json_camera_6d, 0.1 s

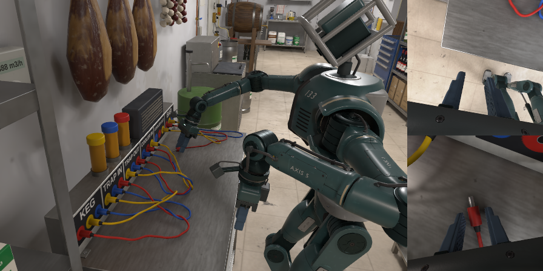R -104 55 1393, -39 90 21, -43 -38 82, 32. L 89 206 771, -17 89 43, 18 -41 90, 32. Base. Camera 647, 3 -91 -42
{"right": {"position": [-0.104, 0.055, 1.393], "rotation": [-0.815, -0.228, -0.533, -0.431, -0.377, 0.820], "gripper": 0.032}, "left": {"position": [0.089, 0.206, 0.771], "rotation": [-0.970, -0.226, 0.090, 0.177, -0.406, 0.897], "gripper": 0.032}, "base": [0.000, 0.000, 0.000]}

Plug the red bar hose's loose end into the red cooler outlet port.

{"right": {"position": [-0.104, 0.056, 1.394], "rotation": [-0.815, -0.228, -0.533, -0.431, -0.377, 0.820], "gripper": 0.000}, "left": {"position": [0.089, 0.206, 0.771], "rotation": [-0.970, -0.226, 0.090, 0.177, -0.405, 0.897], "gripper": 0.032}, "base": [0.000, 0.000, 0.000]}
